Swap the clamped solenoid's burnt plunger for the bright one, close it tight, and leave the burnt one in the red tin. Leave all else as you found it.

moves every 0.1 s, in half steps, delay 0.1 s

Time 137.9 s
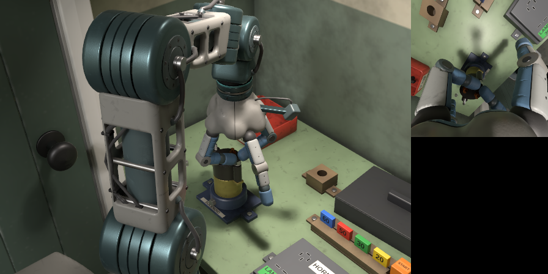C536 R506664452500600500406500465004t500489628i602500653m500512628r398500653e479573390

R500500500500604500500r504500502
R500500500498604499500i497500502
R500500500497606500500
R500500500499606502500
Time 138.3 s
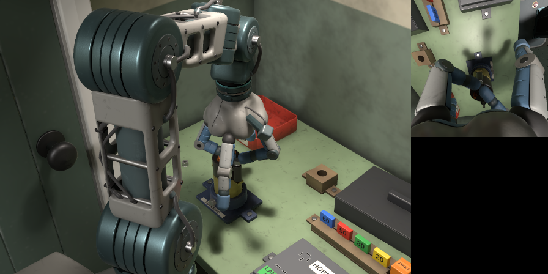C536 R506664451500600500408500539004t500489628i599500655m500512628r401500655e476572391

R502500501500604500500
R502500501500604500500
R503500500500606500500
R503500500500606500500
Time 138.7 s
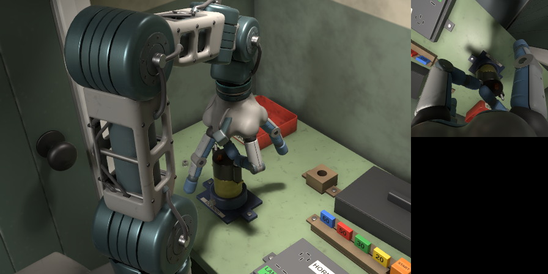C536 R506664451500600500461500592004t500489628i598500656m500512627r401500655e474572393

R503500500499604502500
R503500500499604502500
R503500500499606502500
R503500500500606500500
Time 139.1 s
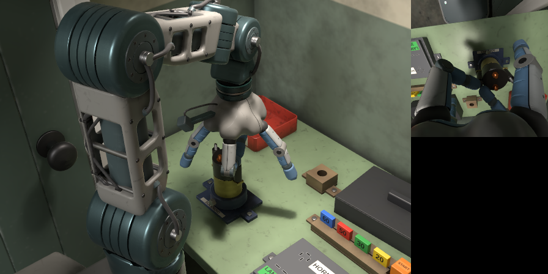C536 R506664452499600500535501594004t500489628i598500656m500512627r401500655e470572395

R503500500500604500500
R503500500500604500500
R504500498499606502500
R504500498499606502500
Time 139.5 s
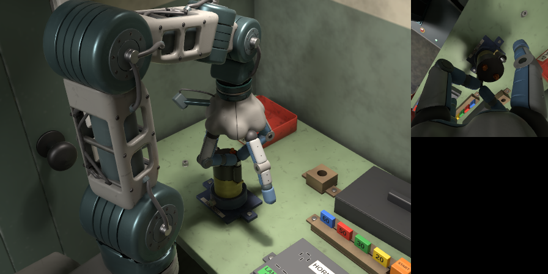C536 R506664452499600500590501543004t500489628i598500656m500512627r401500655e467572397

R503502497498606499500
R503502497498604499500
R501502498500604500500
R501502498500606500500
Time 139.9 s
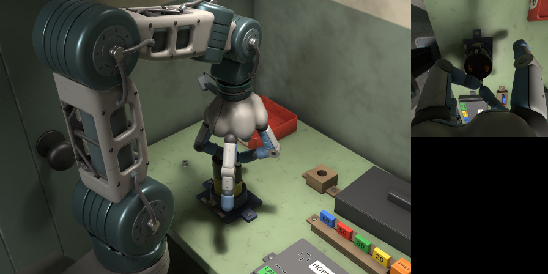C536 R506664452499600500595501469004t500489628i598500656m500511627r401500655e463572401

R501500498500606500500
R501500498500604500500
R501502498500604500500
R501502498497604500500
